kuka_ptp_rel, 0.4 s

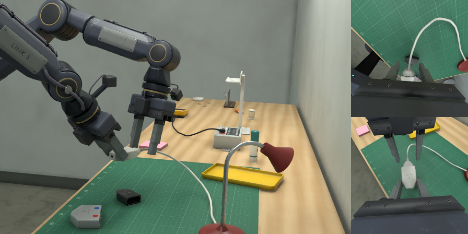R joints 12 28 24 114 -24 13 -21, 509 -80 118, 45 45 -77, 70 -71 -1, 39. L joints -21 61 -2 50 -3 82 69, 570 -19 116, -19 -19 -96, 72 -69 0, 52. Torso joints 518. Camera 605 -1149 422, 3 98 -20, 100 -3 4

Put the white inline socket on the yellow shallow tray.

R: GRIP(29.3)
L: PTP_REL {A1 4.54, A2 3.09, A3 4.66, A4 -3.99, A5 6.69, A6 5.96, A7 -2.27}
